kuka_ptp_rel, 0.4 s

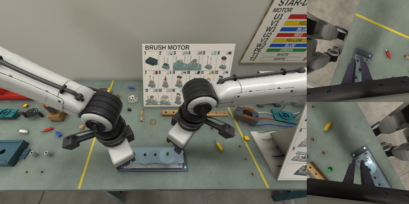R joints 90 32 -101 122 84 -81 -139, 343 -94 73, 0 0 -100, -75 66 0, 17. L joints 112 25 -123 129 92 -60 -141, 301 97 73, -1 0 -100, 86 51 0, 16. Torso joints 383. Base. Head 0 48. Camera 148 0 530, 67 0 -74, 0 -100 0

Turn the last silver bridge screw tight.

R: PTP_REL {A1 -0.13, A2 0.03, A3 0.08, A4 -0.04, A5 -0.06, A6 -0.06, A7 0.66}
R: GRIP(0.0)
L: PTP_REL {A1 -0.01, A2 -0.07, A3 -0.01, A4 -0.05, A5 -0.03, A6 -0.04, A7 0.78}
L: GRIP(22.8)
